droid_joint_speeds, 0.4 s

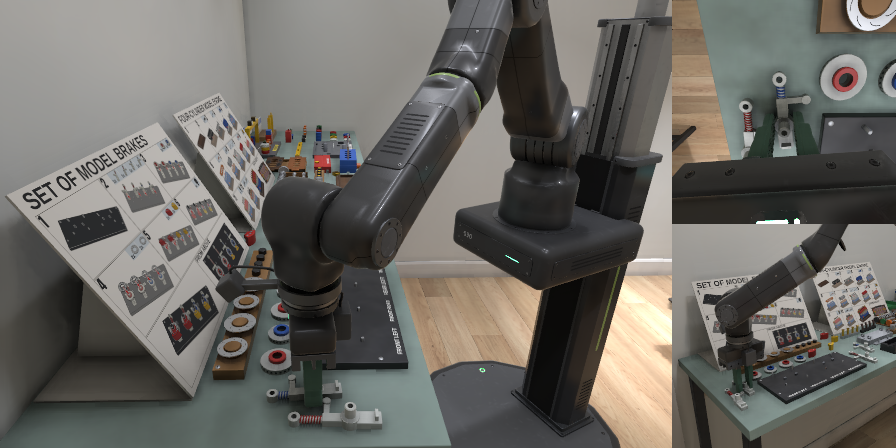R joints -26 63 59 0 58 45, 668 218 14, 0 0 -100, -34 -94 0, 21. Torso joints 472. Base. Camera 825 612 405, -40 -83 -38, -90 43 0

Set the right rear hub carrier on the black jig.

[0.03, -0.22, 0.12, 0.00, 0.10, -0.03, 1.00, 0.000, 0.000, 0.000, 0.000]
